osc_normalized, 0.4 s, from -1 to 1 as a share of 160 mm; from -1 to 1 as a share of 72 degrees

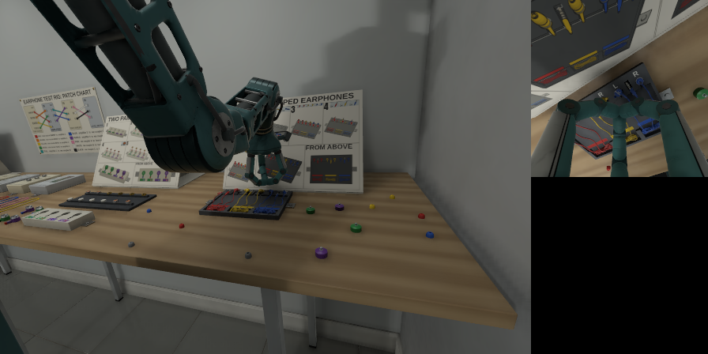R 326 430 40, 0 0 -100, -7 -100 0, 0, tips 0 -9 135, 7 4 136, -6 3 135. Base. Camera 195 -172 255, 20 93 -30, 97 -24 -10

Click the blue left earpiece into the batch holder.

[0.045, 0.027, -0.039, 0.000, 0.000, 0.153, 0.94, 0.000, -0.038, 0.006, 0.049, 0.027, 0.009, -0.038, 0.027, 0.011, 0.000, 0.000, 0.000]
